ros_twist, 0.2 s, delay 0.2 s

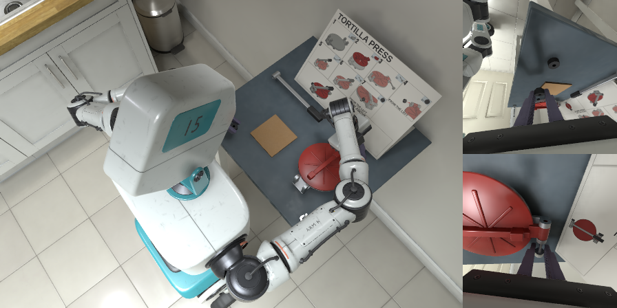R 596 -144 32, 17 -44 -88, 98 3 18, 22. L 331 197 64, 37 -67 -64, 87 49 0, 24. Base. Camera 17 -288 1241, 19 32 -93, 80 -60 -4

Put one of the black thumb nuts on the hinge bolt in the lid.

right_twist: {linear: {x: 0.000, y: 0.013, z: 0.003}, angular: {x: 0.00, y: 0.00, z: 0.00}}
right_gripper: {position: 0.000}
left_twist: {linear: {x: 0.000, y: 0.000, z: 0.000}, angular: {x: 0.00, y: 0.00, z: 0.00}}
left_gripper: {position: 0.000}
cmd_vel: {linear: {x: 0.000, y: 0.000}, angular: {z: 0.00}}
